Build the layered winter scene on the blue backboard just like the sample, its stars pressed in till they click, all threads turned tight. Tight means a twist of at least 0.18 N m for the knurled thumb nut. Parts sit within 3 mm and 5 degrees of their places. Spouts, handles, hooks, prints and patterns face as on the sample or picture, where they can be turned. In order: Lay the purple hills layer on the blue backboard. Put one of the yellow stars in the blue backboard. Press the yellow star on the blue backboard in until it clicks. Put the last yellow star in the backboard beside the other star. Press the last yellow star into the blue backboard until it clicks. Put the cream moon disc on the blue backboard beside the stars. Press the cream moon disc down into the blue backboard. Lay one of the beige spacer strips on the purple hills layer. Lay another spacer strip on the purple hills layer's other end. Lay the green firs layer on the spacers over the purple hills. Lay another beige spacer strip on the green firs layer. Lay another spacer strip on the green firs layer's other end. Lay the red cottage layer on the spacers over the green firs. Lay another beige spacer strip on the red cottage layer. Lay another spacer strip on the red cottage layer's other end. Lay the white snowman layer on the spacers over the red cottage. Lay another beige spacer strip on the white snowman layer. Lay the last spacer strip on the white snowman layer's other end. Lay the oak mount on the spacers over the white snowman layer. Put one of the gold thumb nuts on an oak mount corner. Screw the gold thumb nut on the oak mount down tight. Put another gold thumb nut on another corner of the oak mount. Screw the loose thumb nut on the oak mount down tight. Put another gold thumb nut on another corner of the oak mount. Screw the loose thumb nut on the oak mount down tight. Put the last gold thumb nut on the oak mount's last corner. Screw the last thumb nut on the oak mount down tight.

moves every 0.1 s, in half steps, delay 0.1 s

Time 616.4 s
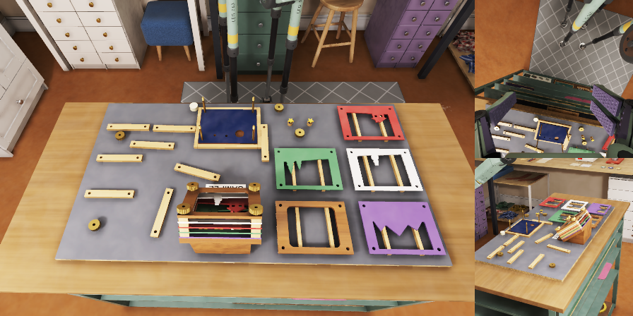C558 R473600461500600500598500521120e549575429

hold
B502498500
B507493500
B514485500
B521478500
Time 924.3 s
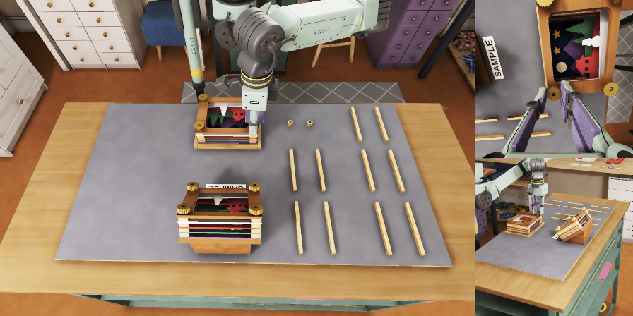C558 R507637362500600500522500597024e576599415

R497500499500614500500e500498500
R497500499500618500500e500498500
R498500501500618500500e499496503
R498500501500616500500e502508496
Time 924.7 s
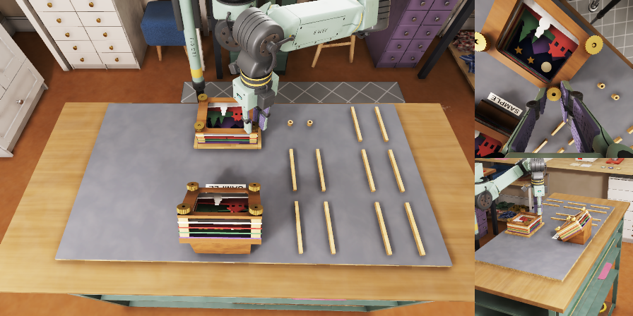C558 R507637362500600500587500549024e576598416

R498500501500616500500e501504497
R498500501500614500500e501508494
R498500501500616500500e501510494
R500500500500610500510e503526486
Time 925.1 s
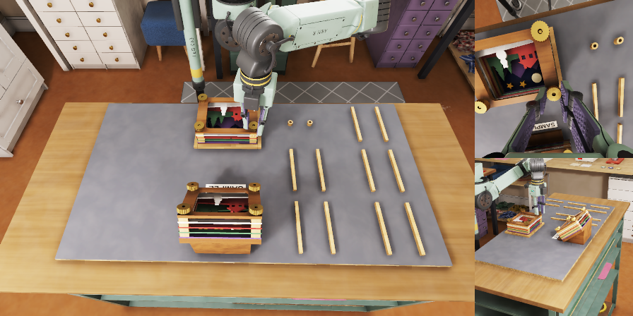C558 R507637362500600500594500467024e576599415

R500500500500570500508
R500500500500528500500
hold
hold
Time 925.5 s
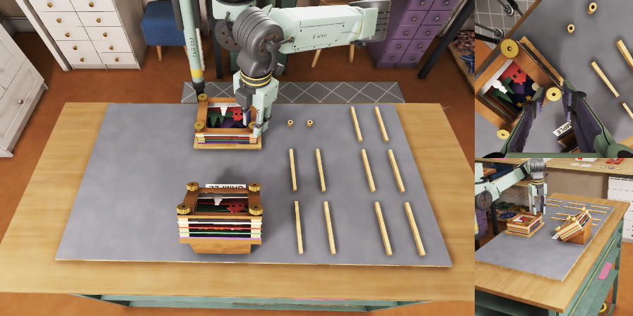C558 R507637362500600500572500431032e576603413

hold
R500500500500452500500
R500500500500406500500e493448530
R500498500500386500500
R500498500500384500500
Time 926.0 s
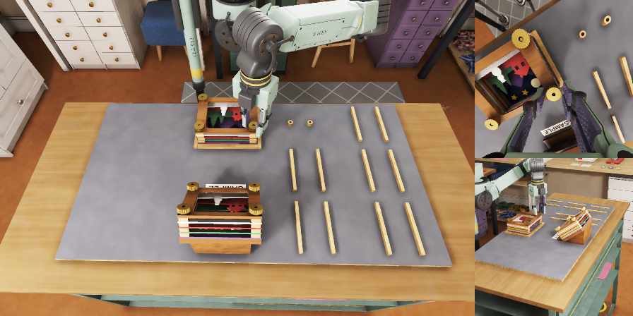C558 R507637362500600500591499459032e576598416

R500500500501384502500e491464520
R500500500499384503500e498490508
R500500500498386501500e499498503
R500500500500386500500e498498501
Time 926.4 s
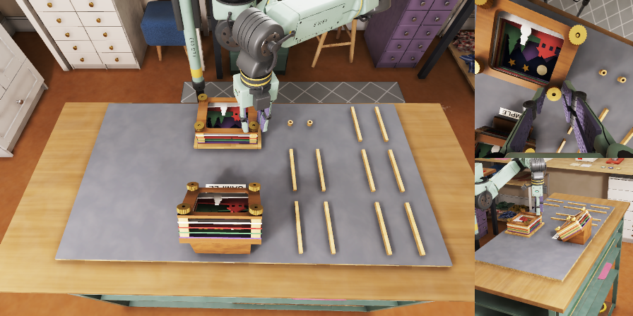C558 R507637362500600500591500541032e574590420

R500500500500384500500e501504497
R499500498500386500500e500500500
R500500500500384500500e500500500
R500500500500386500500e502504499
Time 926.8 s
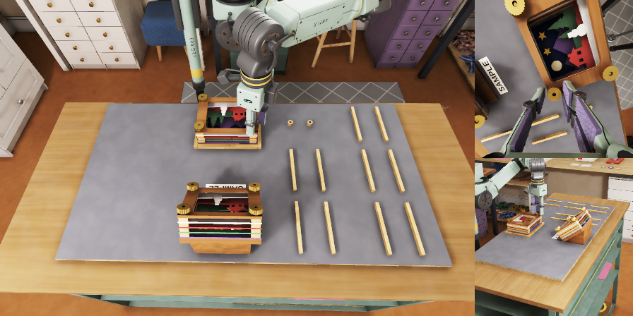C558 R507637362500600500530500595032e574590420

R500500500500384500500e502508496
R500500500500386500500e500500500
R500500500500384500500e499496503
R500500500500386500500e501500502
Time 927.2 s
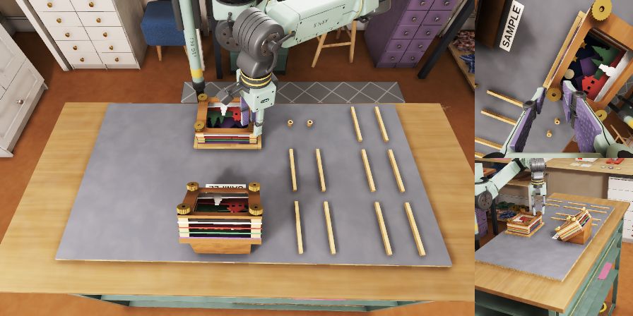C558 R507637362500600500448500586032e574590420

R500500500500382500500e501500502
R500500500500384500500e499496503
R500500500500386500500e501500502
R500500500500386500500e502502499
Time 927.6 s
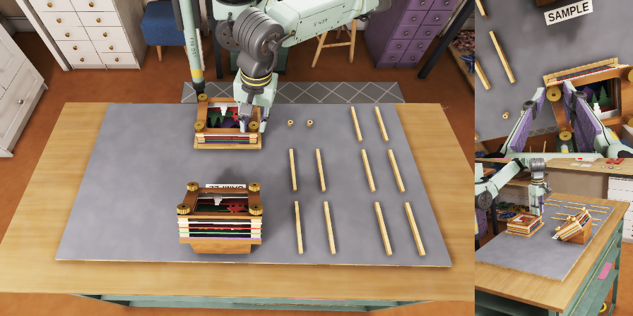C558 R507637362500600500402500518032e574590421

R500500500500386500500e499496503
R500500500500386500500e499496503
R501500502500386500500e502508496
R500500500500384500500e504510495
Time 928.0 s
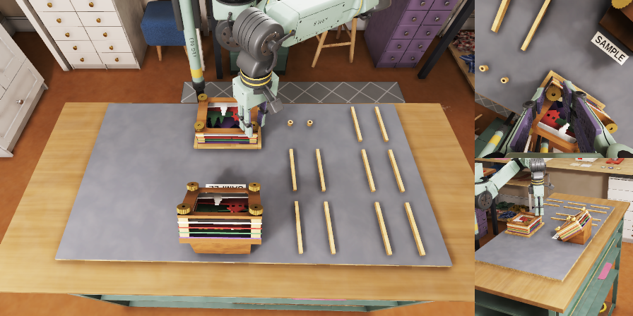C558 R507637362500600500421500439032e574589421

R500500500500386500500e498492504
R500500500500390500483e498496501
R500500500500432500500e502506496
R500500500500474500500
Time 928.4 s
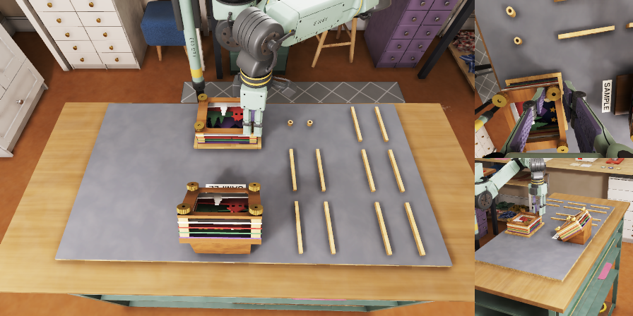C558 R507637362500600500492500400030e574590421

hold
hold
hold
hold
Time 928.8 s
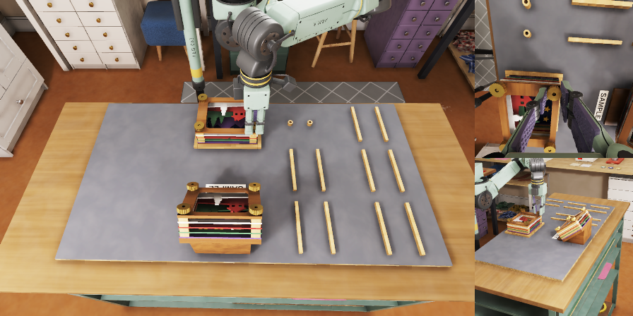C558 R507637362500600500503500400024e574590420

hold
R500500500500548500500
R500500500500594500500
R500500500500614500500e509548473
R500500500500616500500e505532482
